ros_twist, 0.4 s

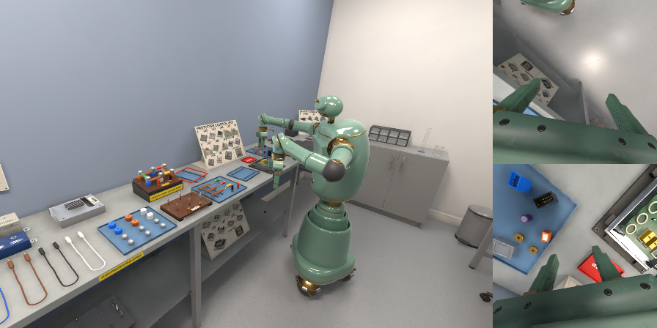R 514 -343 100, 0 1 -100, -34 94 1, 57. L 433 331 123, 1 0 -100, -1 100 0, 110. Base. Camera 535 1407 627, 4 -93 -37, -100 -7 7

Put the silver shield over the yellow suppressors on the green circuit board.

right_twist: {linear: {x: 0.061, y: -0.258, z: 0.001}, angular: {x: -0.01, y: 0.00, z: -1.10}}
right_gripper: {position: 0.057}
left_twist: {linear: {x: 0.000, y: 0.000, z: 0.000}, angular: {x: 0.00, y: 0.00, z: 0.00}}
left_gripper: {position: 0.110}
cmd_vel: {linear: {x: 0.000, y: 0.000}, angular: {z: 0.000}}
